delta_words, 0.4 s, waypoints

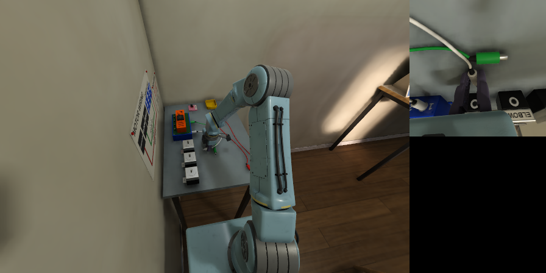R 20 642 531, -14 99 -4, 31 0 -95, 13. Base. Camera 658, 0 72 70, 100 0 0

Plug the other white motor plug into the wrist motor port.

R left 18 up 30 away 23 cw 6 close 13 B500500500
